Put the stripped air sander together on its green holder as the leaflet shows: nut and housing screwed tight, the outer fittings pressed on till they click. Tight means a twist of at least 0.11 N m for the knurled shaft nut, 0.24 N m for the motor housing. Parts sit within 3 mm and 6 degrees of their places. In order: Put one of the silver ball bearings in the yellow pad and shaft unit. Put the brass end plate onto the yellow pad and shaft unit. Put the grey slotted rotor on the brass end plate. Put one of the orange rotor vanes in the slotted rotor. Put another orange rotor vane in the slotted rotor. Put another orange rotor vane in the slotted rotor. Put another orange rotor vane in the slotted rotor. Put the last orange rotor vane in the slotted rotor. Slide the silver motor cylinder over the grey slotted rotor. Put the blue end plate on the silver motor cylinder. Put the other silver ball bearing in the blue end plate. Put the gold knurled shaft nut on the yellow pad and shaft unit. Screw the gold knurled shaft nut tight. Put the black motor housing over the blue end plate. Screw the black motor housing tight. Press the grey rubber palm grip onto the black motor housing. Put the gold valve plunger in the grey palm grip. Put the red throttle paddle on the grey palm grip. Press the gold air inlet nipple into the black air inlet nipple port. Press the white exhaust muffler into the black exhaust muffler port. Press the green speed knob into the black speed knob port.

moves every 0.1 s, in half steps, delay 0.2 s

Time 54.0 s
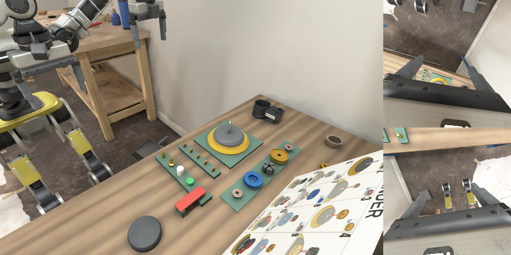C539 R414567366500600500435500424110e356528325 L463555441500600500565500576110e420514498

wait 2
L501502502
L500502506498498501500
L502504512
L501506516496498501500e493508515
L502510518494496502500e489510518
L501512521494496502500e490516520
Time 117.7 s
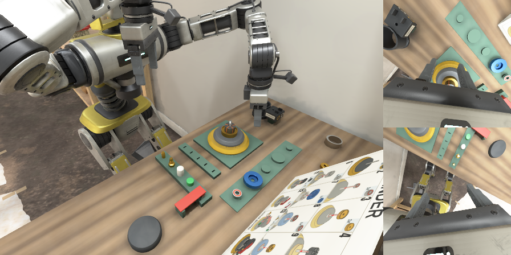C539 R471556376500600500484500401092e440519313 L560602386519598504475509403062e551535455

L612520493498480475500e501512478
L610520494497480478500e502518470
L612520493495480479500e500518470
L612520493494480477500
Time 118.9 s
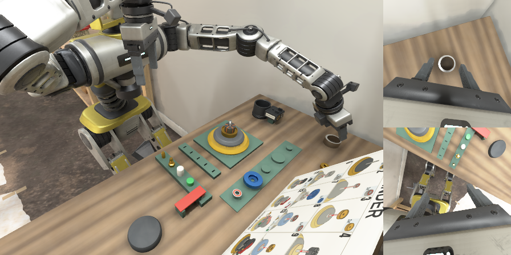C539 R471556376500600500484500401092e441519313 L625613384555583511518501402062e548553431

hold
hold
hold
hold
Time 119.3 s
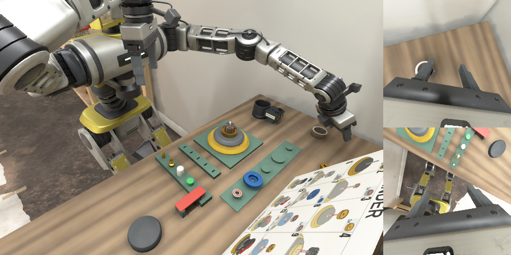C539 R471556376500600500484500401092e441519313 L626614383556582511518500402062e548554430

hold
L490500520496490512500
L478502541491482524500
L470502559488474534500
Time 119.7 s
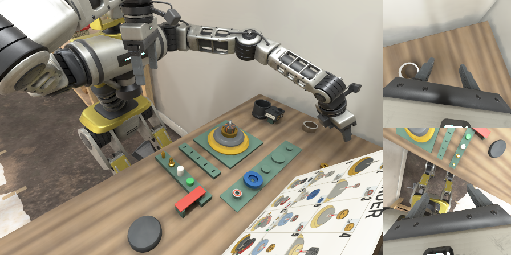C539 R471556376500600500484500401092e441519313 L625614385553584511521500402062e548553431

L464504561488470538500
L468502553490474533500e509492533
L477502538493482523500e505492521
L488500519498490511500
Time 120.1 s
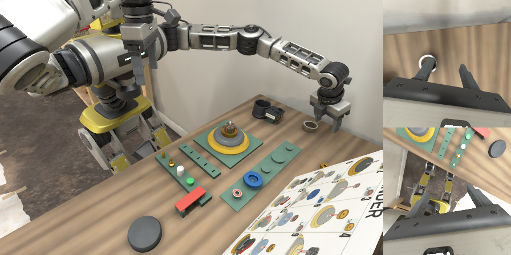C539 R471556376500600500484500401092e441519313 L619614395532594512538499407062e551552438

L496500506499496504500
hold
hold
L491508516
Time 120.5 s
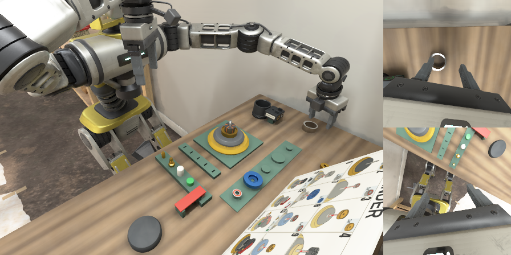C539 R471556376500600500484500401092e441519313 L617614399523597511544500410062e551551441

L483518531
L485528531
L491534518
L496536508
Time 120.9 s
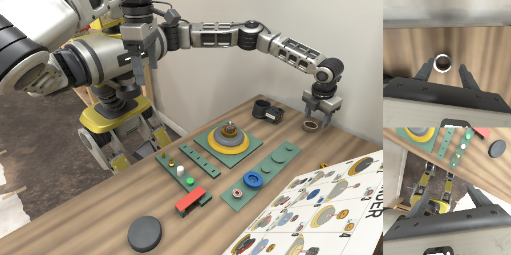C539 R471556376500600500484500401092e441519313 L614618404524597511544500410062e553551449

L499530503
L500518500
L500508500500500500485
hold
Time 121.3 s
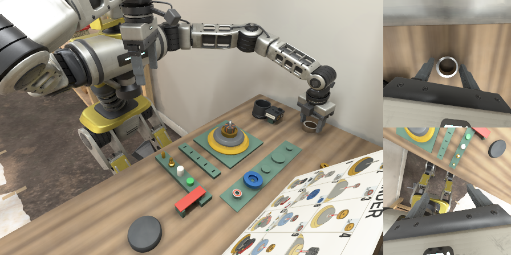C539 R471556376500600500484500401092e441519313 L614624405523597512544500410062e553554449

hold
hold
hold
hold
L500496500
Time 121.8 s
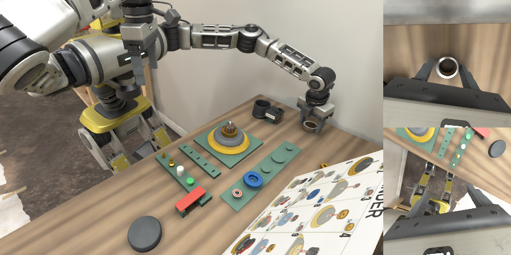C539 R471556376500600500484500401092e441519313 L614624405523597511543500410049e553554449

L500472500
L493446498500504500500
L463438490500526506500e501460534
L426446483501550510500e501456551
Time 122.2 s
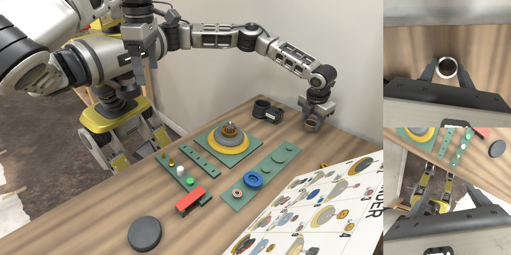C539 R471556376500600500484500401092e441519313 L613619405524597511543500409049e553551451

L406456478502564512500
L397464476501570510500
L394466475499572511500
L392466476499572509500
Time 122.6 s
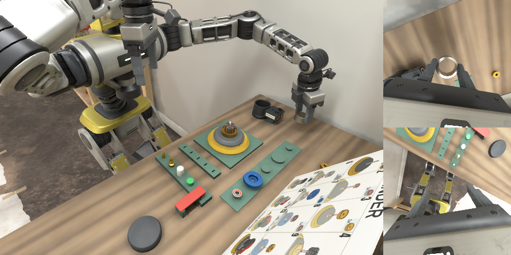C539 R471556376500600500484500401092e440519313 L595609400520598503501503400049e552544462

L393464473498572507500e493480530
L393464473498572505500
L394468475495572504500
L392472476494574502500
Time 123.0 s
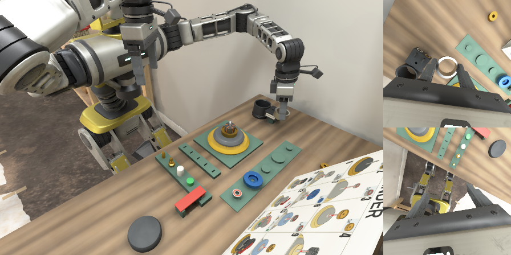C539 R471556376500600500484500401092e441519313 L573601395514599492450500413049e551540469

L392478474494574500500
L389486473493572498500e499492498
L392496474492570496500e500490494
L399500476492564494500
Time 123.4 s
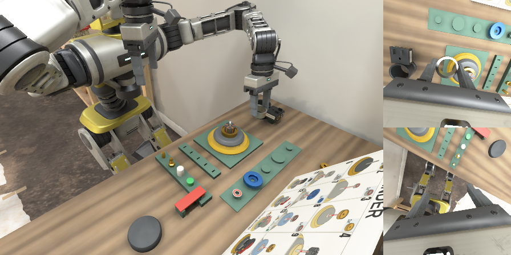C539 R471556376500600500484500401092e441519313 L550597389508598482413498451049e550539471

L419504481492550496500
L445504487495536498500
L473504495497518499500
L490500497498506501500
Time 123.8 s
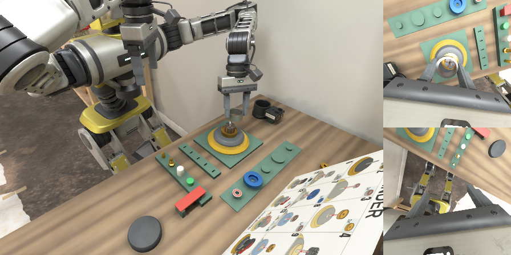C539 R471556376500600500484500401092e441519313 L533597385503597475401500487049e551538468

hold
hold
L502520499
L504538499
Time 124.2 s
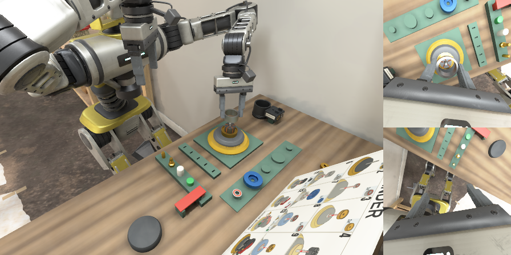C539 R471556376500600500484500401092e440519313 L531597385502597474401500490049e551539468

L502540499
L500528500
L498524501
L500524500
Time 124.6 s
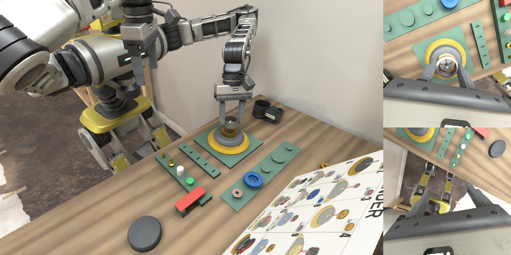C539 R471556376500600500484500401092e440519313 L532604385502597474401500490049e552542467

L499524498
L499520498
L500512500
hold
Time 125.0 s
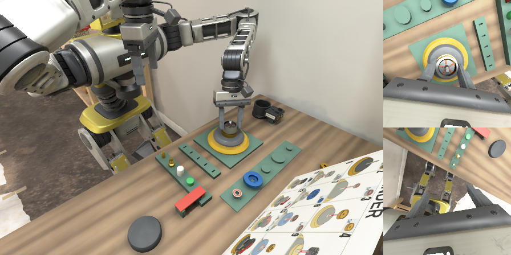C539 R471556376500600500484500401092e440519313 L532609385502597474401500490049e552544466

hold
L498502501500500500509
hold
hold
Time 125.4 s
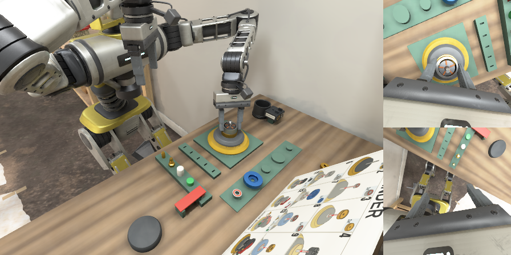C539 R471556376500600500484500401092e441519313 L532610385503597474401500490054e552545466

hold
L500486500
L502462499
L503446490502498499500e497468497
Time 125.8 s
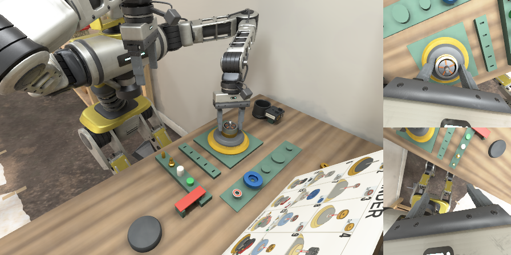C539 R471556376500600500484500401092e441519313 L531609385502597474401500490058e552544467

L507444477504494501500
L512466456508490504500
L519502432510486505500
L521532419515482506506
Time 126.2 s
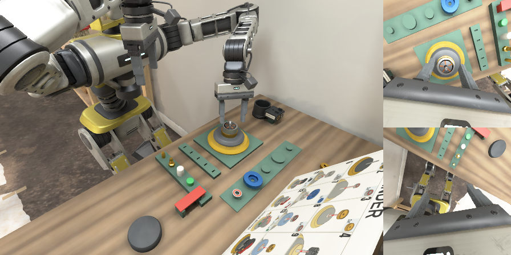C539 R471556376500600500484500401092e440519313 L532599381503597476401500487058e551540465

L523538414515480506500
L523538414514480504500e482514392
L523538414513480502500e473518391
L522538416515480501500e463522394
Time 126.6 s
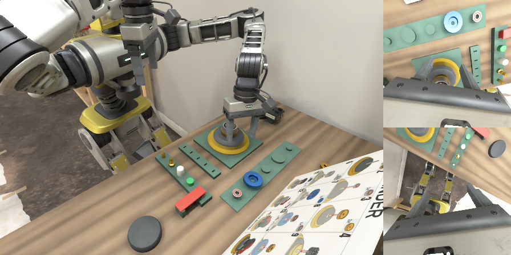C539 R471556376500600500484500401092e441519313 L538606362501599488404497472064e550541439

L523536420513482502500
L519528434511484501500
L513520451506488500500
L509514470504494499500
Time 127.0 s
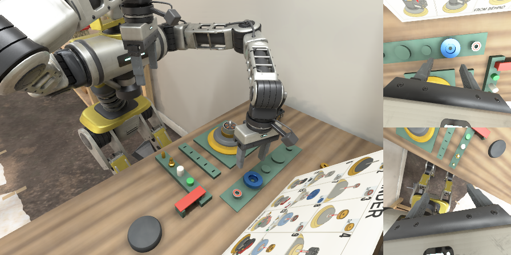C539 R471557376500600500484500401092e441519313 L542612347500600497408499461064e543545422

hold
hold
hold
hold
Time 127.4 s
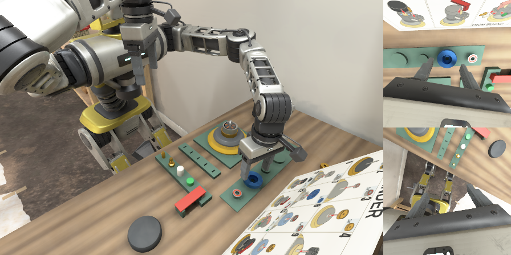C539 R471556376500600500484500401092e441519313 L543615342500600500410500457064e538549413

L502518499
L502536499
L500542500
L502532499
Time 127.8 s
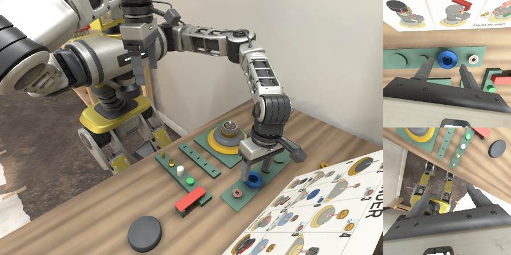C539 R471556376500600500484500401092e441519313 L543617342500600500410500457064e538550413

L500520500
L500508500
hold
L500500500500500500486
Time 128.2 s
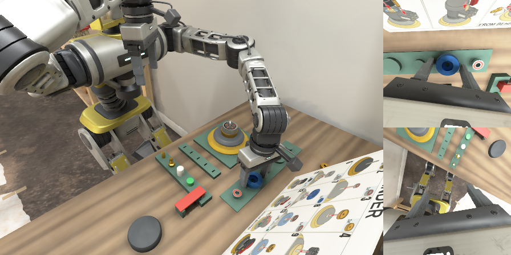C539 R471556376500600500484500401092e440519313 L543623342500600500410500457064e538554412

hold
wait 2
L501496502500500500496
L499476509
L495454521e517464524
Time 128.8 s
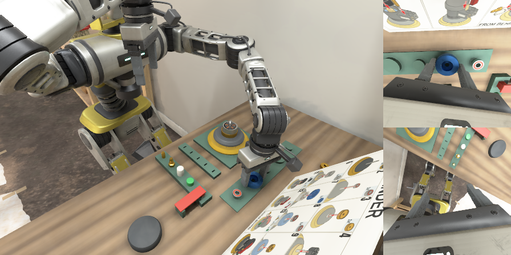C539 R471556376500600500484500401092e440519313 L543623342500600500410500457053e537554412

L487444547e531450553
L481444574e540450573
L477444586e539458582
L476444589e531458583
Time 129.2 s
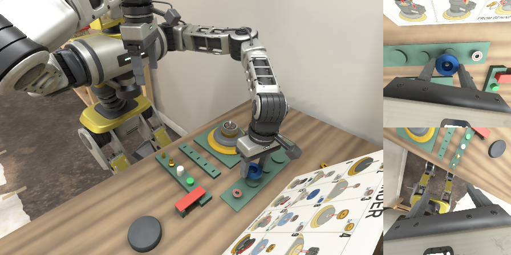C539 R471556376500600500484500401092e440519313 L542614349501600500410501457053e544545422

L476444589
L476448589
L476464589
L477482586
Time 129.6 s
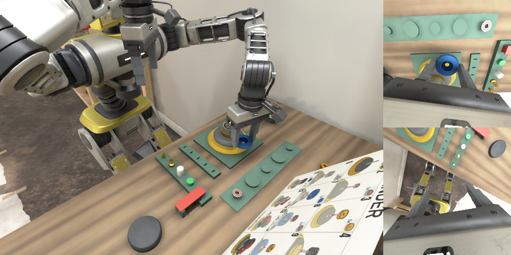C539 R471556376500600500484500401092e440519313 L536602367501600499410500457053e549537440

L482496570e507492563
L487504549
L494504525
hold
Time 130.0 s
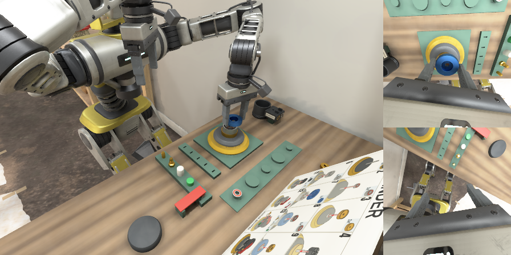C539 R471556376500600500484500401092e440519313 L532599383501600499410500457053e551535452

hold
hold
L501510502
L501520504
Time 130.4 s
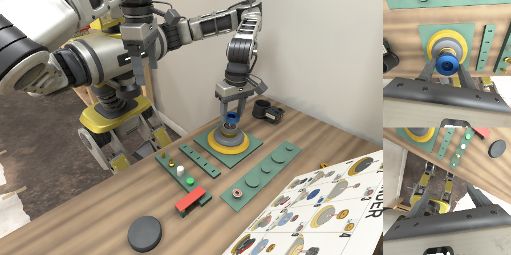C539 R471556376500600500484500401092e441519313 L532599386500600500410500457053e551535455

L501526504
L500524500
L500522500
L500520500500500500505
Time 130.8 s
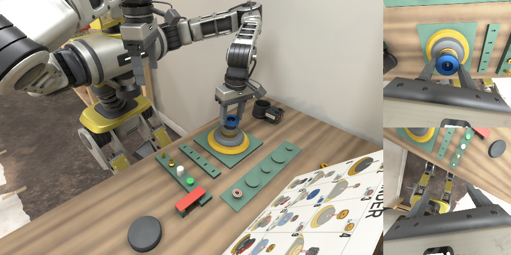C539 R471556376500600500484500401092e441519313 L532603386500600500410500457053e551537455

hold
L501504502
hold
hold
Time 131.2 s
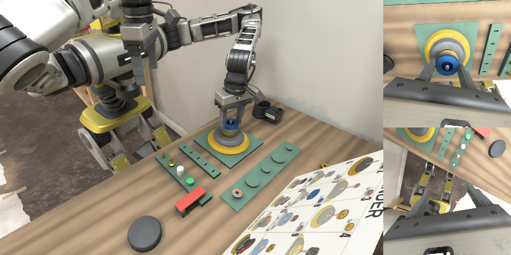C539 R471556376500600500484500401092e441519313 L532606386500600500410500457053e552539454

hold
hold
L501502502500500500510
L501502502500500500508
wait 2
L500484500
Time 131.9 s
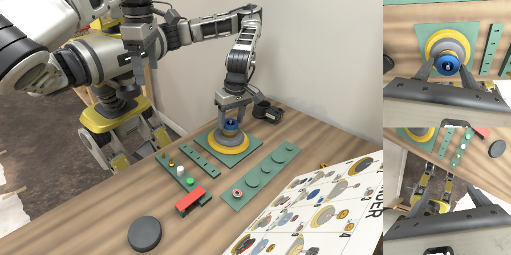C539 R471556376500600500484500401092e441519313 L532606386500600500410500457061e552539455

L500458500
L499456479500496500500
L497478444500492500500e490484442
L496504415502488499500e487494413
